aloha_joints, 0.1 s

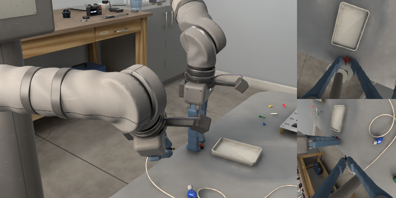R joints 65 12 -53 43 -120 106 135, 644 -24 884, -20 65 -73, 48 -58 -65, 3. L joints 96 12 -127 61 -86 73 34, 646 116 838, 0 0 -100, 22 -97 0, 30. Camera 973 -525 1251, -55 74 -39, 80 59 0
[1.667, 0.208, -2.219, 1.071, -1.503, 1.280, 0.592, 0.24, 1.132, 0.205, -0.920, 0.750, -2.097, 1.850, 2.349, 0.03]

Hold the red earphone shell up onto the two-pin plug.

[1.655, 0.205, -2.219, 1.061, -1.505, 1.273, 0.592, 0.24, 1.133, 0.204, -0.920, 0.746, -2.097, 1.851, 2.346, 0.00]
